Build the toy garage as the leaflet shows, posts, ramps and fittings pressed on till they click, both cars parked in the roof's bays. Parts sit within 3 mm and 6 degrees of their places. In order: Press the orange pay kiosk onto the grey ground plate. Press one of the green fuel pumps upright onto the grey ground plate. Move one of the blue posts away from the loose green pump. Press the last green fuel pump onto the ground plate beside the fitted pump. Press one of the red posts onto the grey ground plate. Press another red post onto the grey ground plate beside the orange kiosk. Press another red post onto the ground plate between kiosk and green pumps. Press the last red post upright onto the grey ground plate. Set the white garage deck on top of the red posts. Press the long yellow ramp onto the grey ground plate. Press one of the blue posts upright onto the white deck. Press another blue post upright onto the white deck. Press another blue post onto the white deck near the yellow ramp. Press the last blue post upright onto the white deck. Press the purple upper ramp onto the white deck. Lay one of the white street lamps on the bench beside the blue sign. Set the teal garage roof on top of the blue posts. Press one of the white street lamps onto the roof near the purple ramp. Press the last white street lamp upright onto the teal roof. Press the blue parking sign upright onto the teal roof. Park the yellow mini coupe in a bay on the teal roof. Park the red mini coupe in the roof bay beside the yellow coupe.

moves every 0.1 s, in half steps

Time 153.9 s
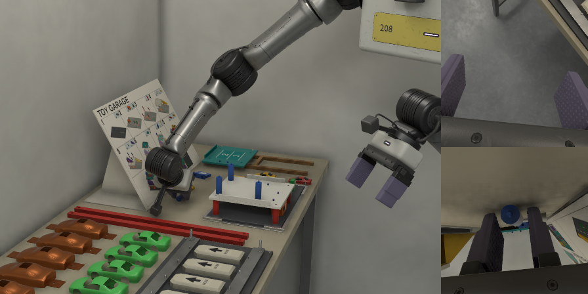C518 R474678681521570568405500530028e508595696 L570619541447582479463500593094e652626588

R498500500500502500472
hold
R500500498
hold
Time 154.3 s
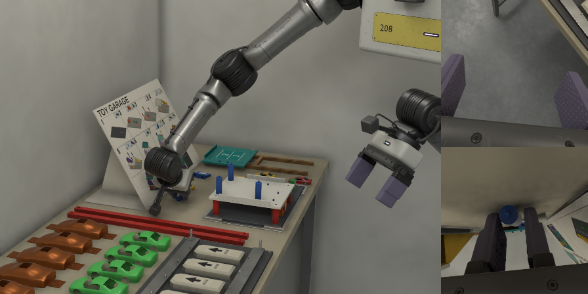C518 R473678681522570567405500531022e508595696 L570619541447582479463500593094e652626588

hold
hold
hold
hold
R500492500
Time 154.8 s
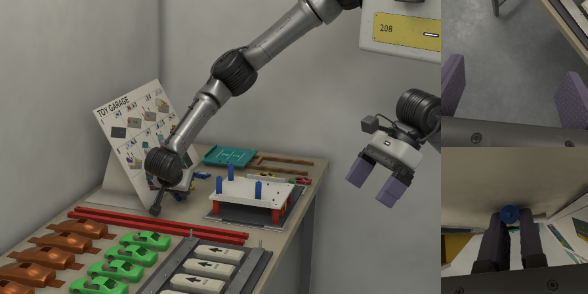C518 R473678681522570567405500531014e508595696 L570619541447582479463500593094e652626588

R500480500
R500460502498498500500
R502446500498498502500
R506438499492492503500
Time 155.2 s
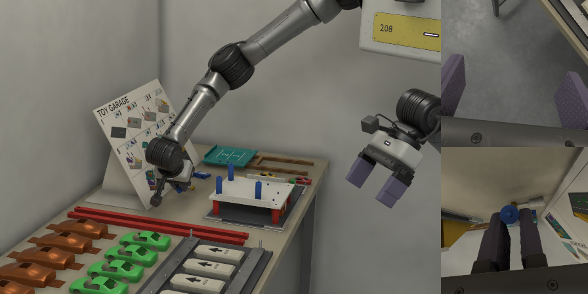C518 R474670681521571567404500529014e505591704 L570619541447582479463500593094e652626588

R517438496483480504500
R529446496473468505500
R539456491463458504500
R548462488458450499500
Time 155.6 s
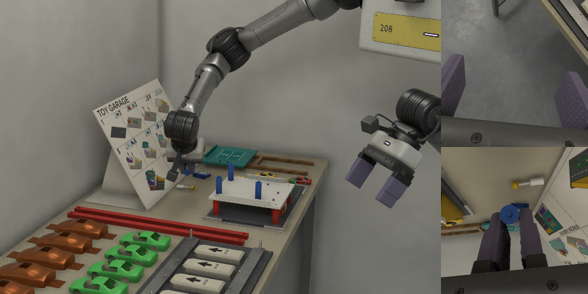C518 R479658679504584554400500507014e504582722 L570619541447582479463500593094e652626588

R554466487454444496500
R556466485451444492500
R559466483451444486500
R559464483454442480500
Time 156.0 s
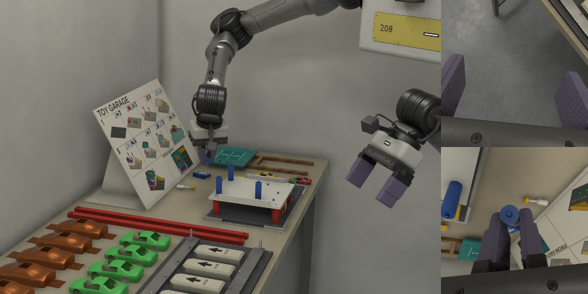C518 R490651676492597525404500470014e506570740 L570619541447582479463500593094e651626588

R561464483457442476500
R562464484457444473500
R564462486462444467500
R566460488466442464500
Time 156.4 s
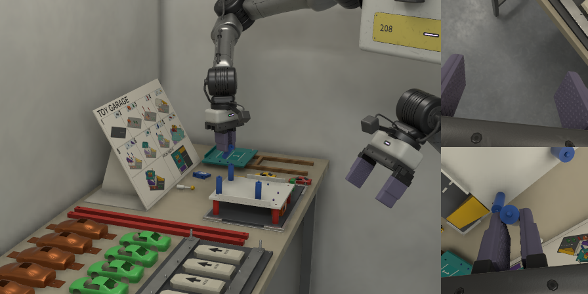C518 R505641673511599490429501429014e509559750 L570619541447582479463500593094e652626588

R566460488469442460500
R568460490473444456500
R565460492477444455500
R561466493483448456500
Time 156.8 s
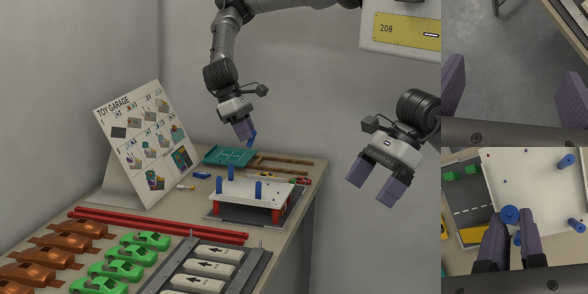C518 R520632671547587483466500406014e509556751 L570619541447582479463500593094e652626588

R555478497489452460500
R543502497494464469500e490534470
R528528499497476477500
R512552499499488490500
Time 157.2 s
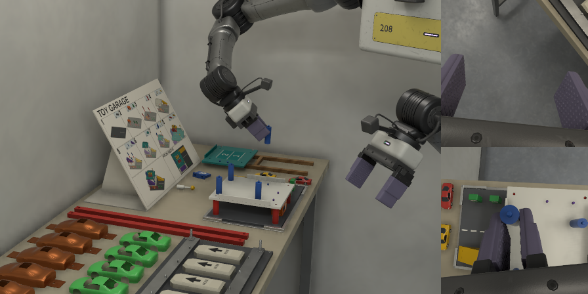C518 R529632670570572495493499400014e507563745 L570619541447582479463500593094e652626588

R504570500500496498500
R502578500500500500500
R500578500
R500570500
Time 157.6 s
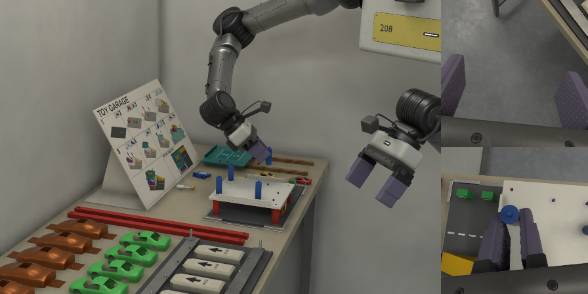C518 R530648670571570496495499400014e508573741 L570619541447582479463500593094e651626588

R500558500
R500540500
R500524502
R498510502
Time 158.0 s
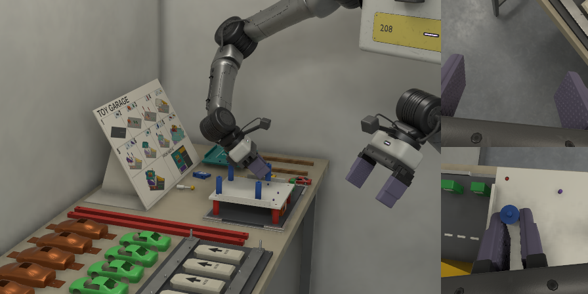C518 R530657670571571496495500400014e510578738 L570619541447582479463500593094e651626588

R498502500
hold
hold
R502504500
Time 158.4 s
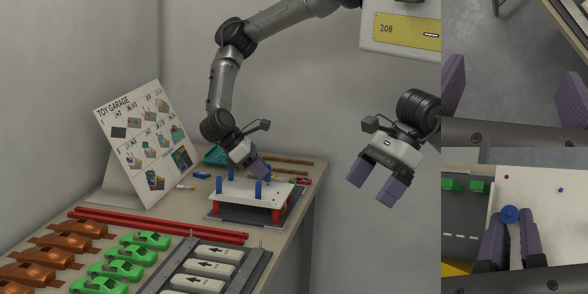C518 R530658670571571496495500400014e510578738 L570619541447582479463500593094e651626588

R504508500
R504508500
R502506500
R500506502
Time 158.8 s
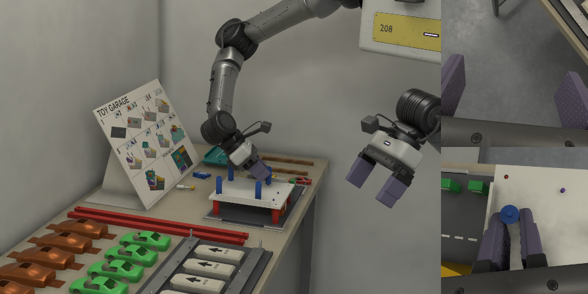C518 R531660670571571496495500400014e510579738 L570619541447582479463500593094e651626588

R500508500
R502512500
R504514500
R506518499
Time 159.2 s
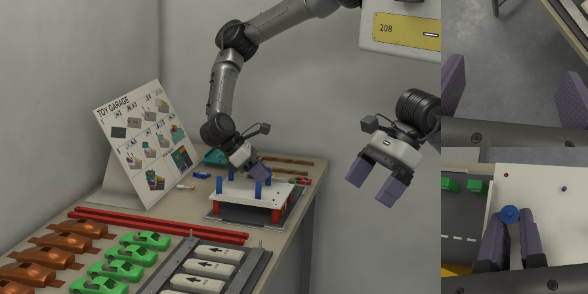C518 R531661670572570496495500400014e510580737 L569619541447582479463500593094e652626588

R508524499502500502500
hold
hold
R506512501
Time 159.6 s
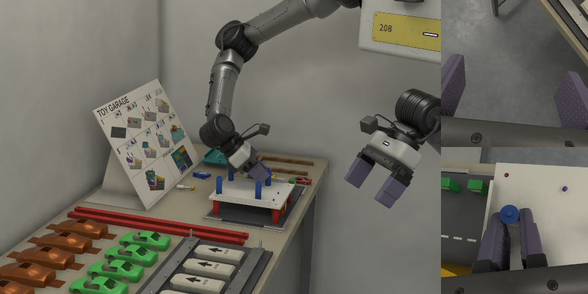C518 R531661670572569496495500400014e510581736 L569619542447582479463500593094e652626588

R502504500
R502502500
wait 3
R500502500500500502511
hold
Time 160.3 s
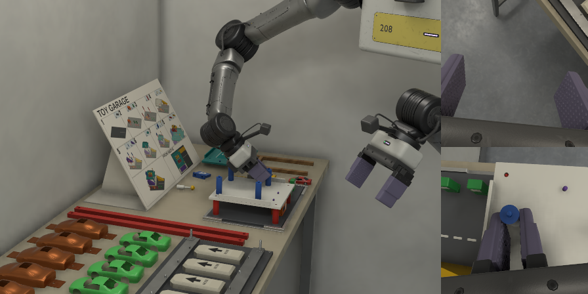C518 R531661670571570496495500400014e510580737 L569619541447582479463500593094e651626587

hold
hold
hold
hold
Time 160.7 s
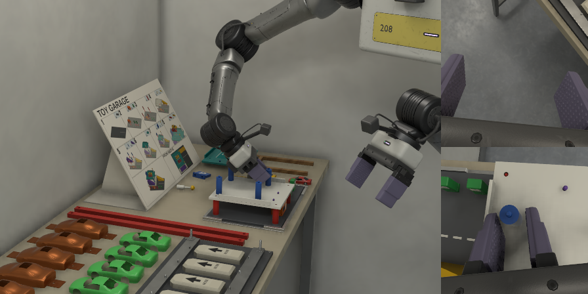C518 R531661670571571496495500400025e510580737 L570619541447582479463500593094e651626588

hold
hold
R500490500
R500478502
R491464511
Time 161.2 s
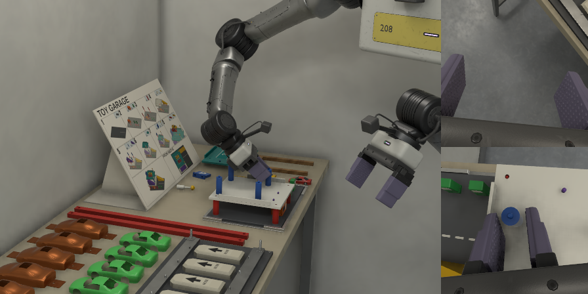C518 R531659671570571496495500400025e510579738 L570619541447582479463500593094e651626588

R479454522
R465456536
R458466545500500500525
R465478540
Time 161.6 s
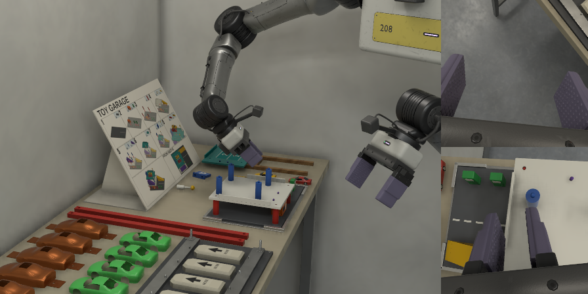C518 R524650678570571496495500400025e509570744 L570619541447582479463500593094e651626588

R476490527
R488498513
R498500504
hold
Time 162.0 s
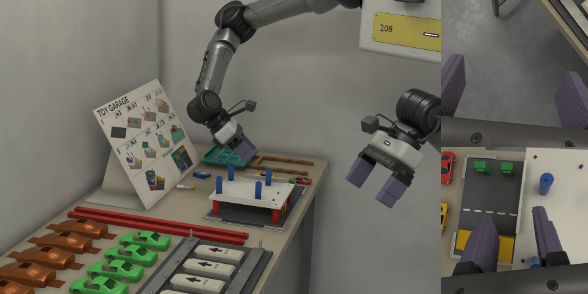C518 R521649682570571496495500400037e509567746 L570619541447582479463500593094e651626588

hold
hold
hold
R500500500 L500502500
Re494498499 L500508500e502506500
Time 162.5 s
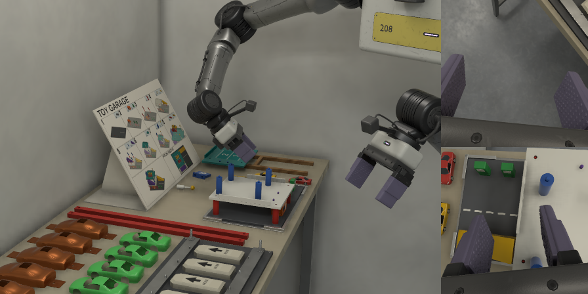C518 R521649682570571496495500400050e509567746 L570619541447582479463500593094e652626588

Re494502501 L500516500e500516500
R500498500e497508506 L500522500e500524500
Re499512510 L500528500e500530500
R500498500e499514510 L500534500e500534500
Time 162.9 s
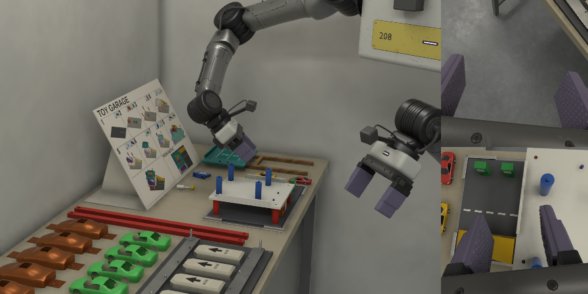C518 R521649682570571496495500400050e509569747 L570625541447582479463500593094e652631588

Re499514510 L500536500e500538500
Re499516510 L500538500e500540500
Re499516510 L500538500e500540500
Re499516508 L500534500e500536500
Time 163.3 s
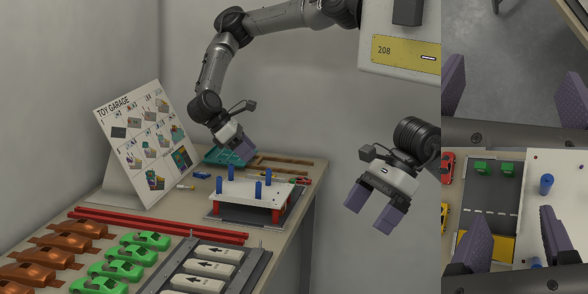C518 R521649682570571496495500400050e508572750 L570632541447582479463500593094e652640588

R500500500e499514506 L500530500e500532500
Re499514506 L500526500e500526500
R500502500e500512504 L500520500e500520500
L500512500e500512500
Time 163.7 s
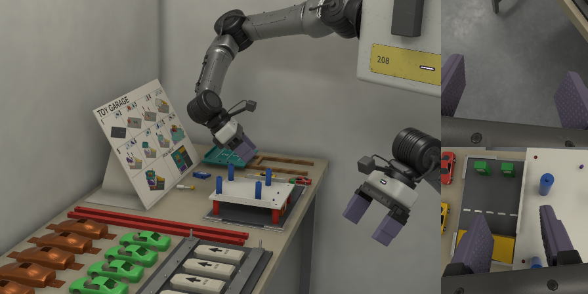C518 R521649682570571496495500400050e509575751 L570638541447582479463500593094e652646588

hold
hold
R505496505
R513488512 L500502500
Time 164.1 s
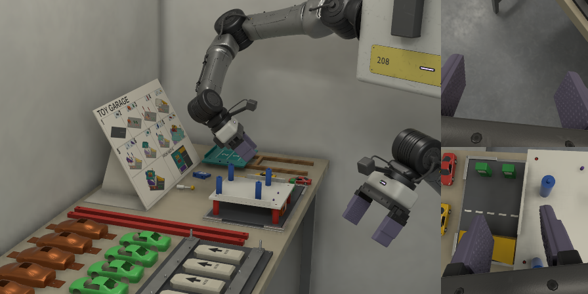C518 R521648682570571496495500400050e509574752 L570638541447582479463500593094e652646588

R524474521 L500504500
R533462530
R538458535
R536460533
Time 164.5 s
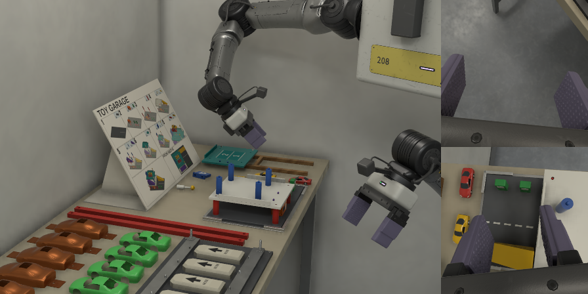C518 R529640689570571496495500400050e512565757 L569639541447582479463500593094e652646588

R527470524
R516482514
R507492505
hold
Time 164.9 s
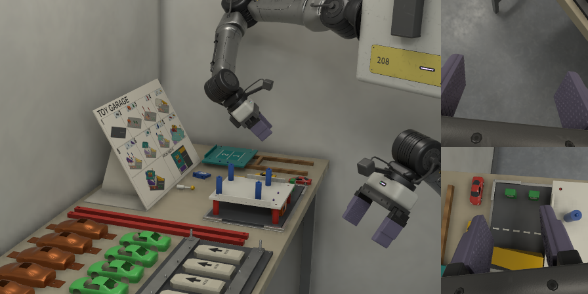C518 R532636691570571496495500400050e514558760 L570639541447582479463500593094e652646588

R500500500
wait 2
R500504500
R500512500e500514500 L500498500e495510495
R500520500e500522500 Le489520491
R500526500e500528500 Le486526486
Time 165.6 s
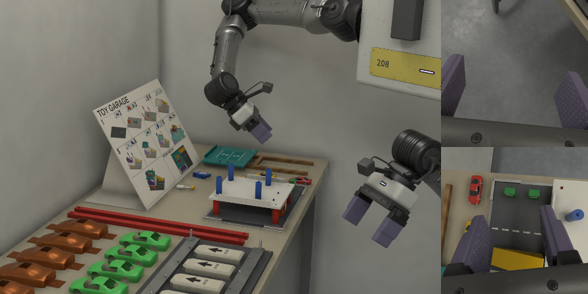C518 R532639691570571496495500400050e514561760 L570639541447582479463500593094e651648587

R500530500e500532500 Le484528486
R500534500e500536500 Le480530483
R500536500e500538500 Le478532481
R500538500e500540500 Le478532481
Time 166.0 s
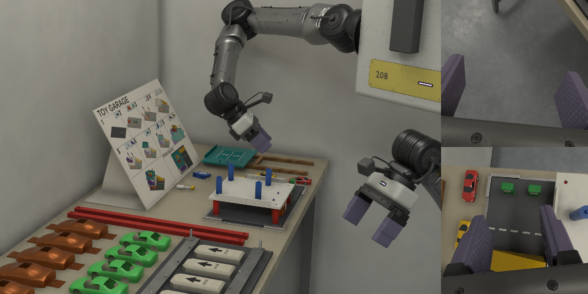C518 R532646692570571496495500400050e514568760 L570639541447582479463500593094e647655583

R500538500e500538500 Le478530481
R500534500e500536500 L500500500e478528483
R500530500e500530500 L500502500e482524486
R500524500e500524500 Le485518488
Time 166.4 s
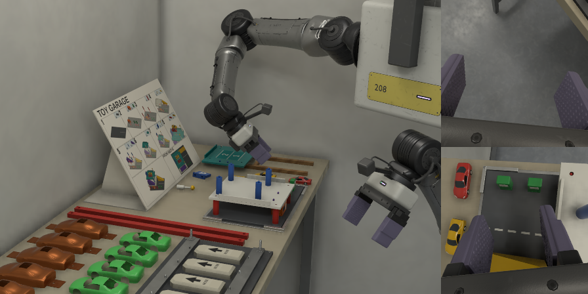C518 R532654691570571496495500400050e514576760 L570639541447582479463500593094e642661580

R500518500e498518500
R500510500
hold
hold
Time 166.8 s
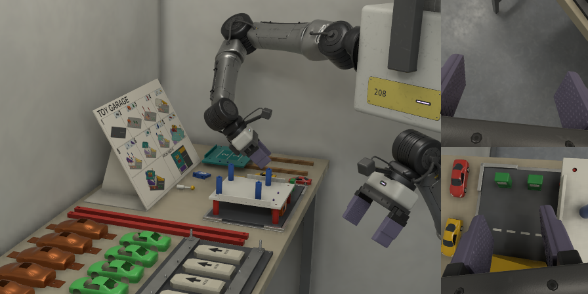C518 R532656692570571496495500400050e514578760 L570639541447582479463500593094e641662578

hold
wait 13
Re500502500
Re500502500
Re498500500
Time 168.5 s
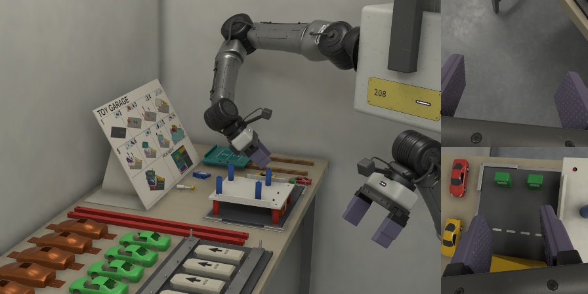C518 R532657691570571496495500400050e514579760 L570639541447582479463500593094e640663578

Re498500498
Re480470479
Re469450470
Re454432448
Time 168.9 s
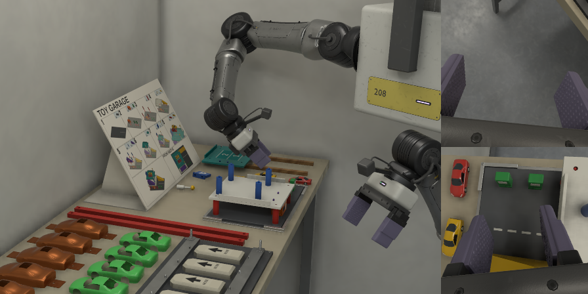C518 R532657692570571495493500400050e514577760 L570639541447582479463500593094e641663578

Re439414426
Re425402404
R507502479498492498500e414400381
Re412404368
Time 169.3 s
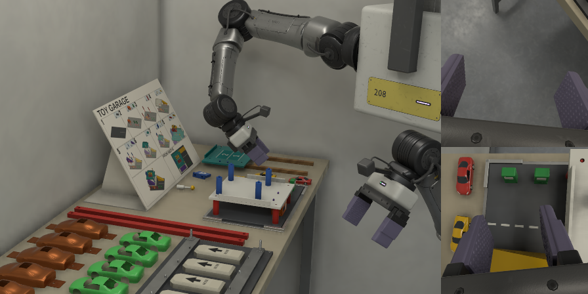C518 R531655695569572494491501400050e510566756 L570639541447582479463500593094e640663578

Re417420361
R513512475e431438371
Re461462410
hold
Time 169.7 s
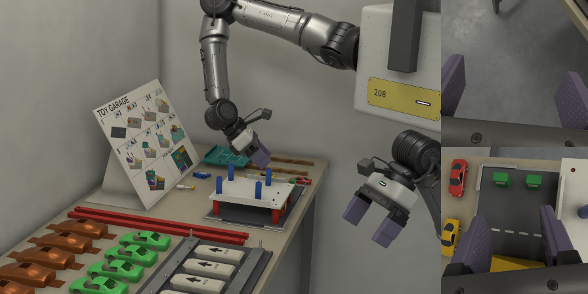C518 R532657691570571496495500400050e497553733 L569639541447582478463501593094e640663578

hold
hold
hold
R493500509500506502500
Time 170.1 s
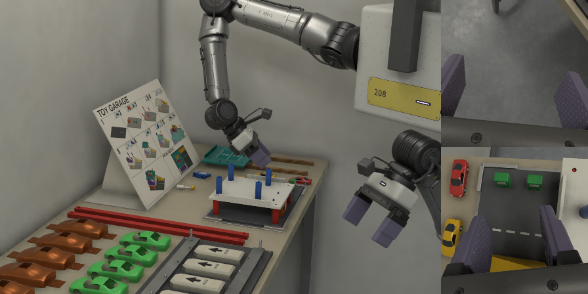C518 R532657691570571496495500400050e497552733 L570639541447582479463500593094e640663578

R485500522501516506500
R473504543502530512500e529474542
R460506562504542519500e539462545
R448506578507556523500e548454550
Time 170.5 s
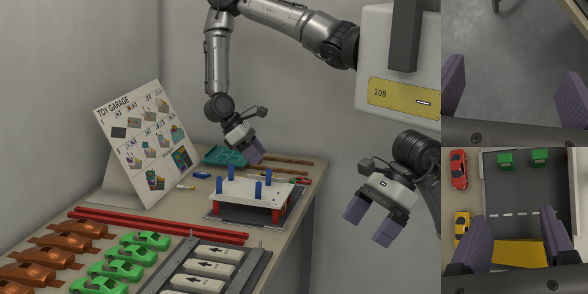C518 R528657698564576486478500402050e503547741 L570639541447582479463500593094e641663578

R440506591511564526500e552456549
R438506597517566524500e556466553
R438506597519566523500e561480560
R437506599522566521500e559488558
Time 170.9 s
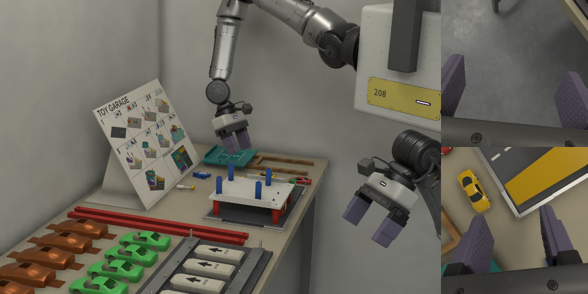C518 R513658720533589468431500428050e516540753 L570639541447582479463500593094e640663578

R439506603524566519500e554494549
R437506605526568515500e542496535
R437506605529570512500e529500524
R439504605529568508500e516502514
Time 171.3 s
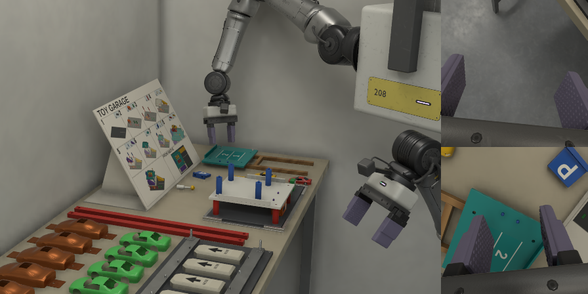C518 R499660743507597476404500472050e526539762 L570639541447582479463500593094e641663578

R441504605530566504500e500504502
R439504599528560499500e483510492
R439502589524552499500e479518491
R437500573516538498500e479524493
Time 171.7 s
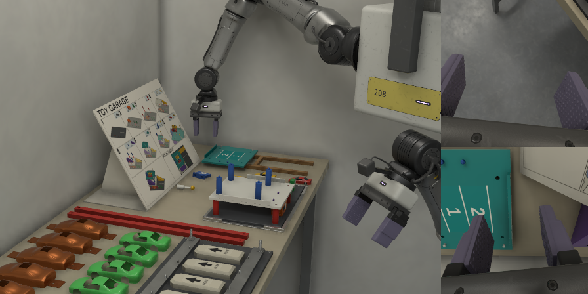C518 R486660765499600494402500518050e524542762 L570639541447582479463500593094e640663578

R433502556510524497500e480532498
R430502542506512499500e482540502
R430502532e484544502
R432504526
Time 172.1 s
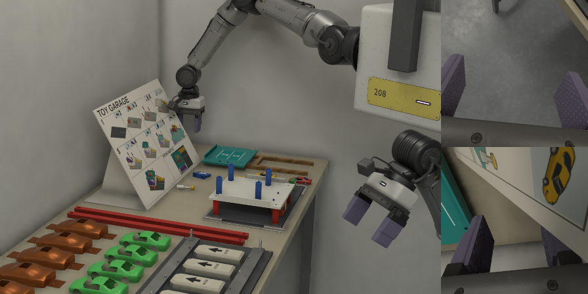C518 R473660774500600499404501529050e520551762 L570639541447582479463500593094e641663578

R440508525
R455514519
R470520512
R485520506
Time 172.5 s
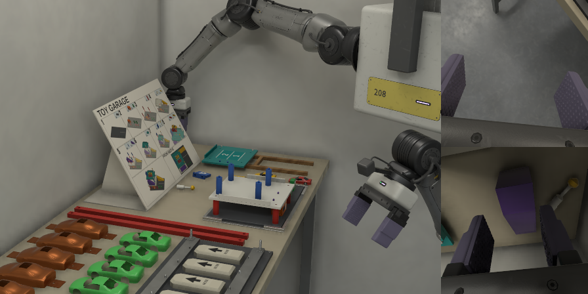C518 R461663779500600499404501529050e518561763 L570639541447582479463500593094e640663578

R494516501
hold
R500502500
hold
